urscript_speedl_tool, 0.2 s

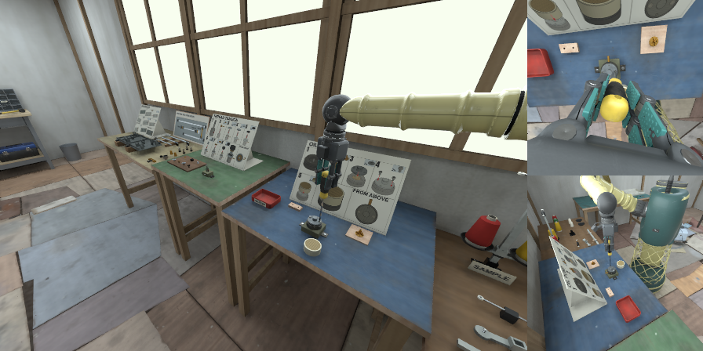R 214 325 592, 0 100 0, 51 0 -86, 31. Base. Camera 552, 0 46 89, 100 0 0

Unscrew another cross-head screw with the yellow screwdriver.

speedl(in_tool([0.003, 0.005, 0.001, 0.02, -0.02, 2.06]), a=5)
rq_move(205)
set_base([0.000, 0.000, 0.00])
